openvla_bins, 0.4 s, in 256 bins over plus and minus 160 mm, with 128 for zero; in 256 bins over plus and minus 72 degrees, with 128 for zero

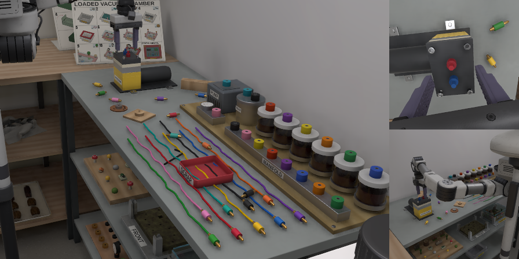R -258 -316 1912, -5 91 42, -83 20 -52, 63. Base. Camera 680, 5 -91 -41

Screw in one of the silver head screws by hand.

126 137 107 129 102 116 36 128 128 128
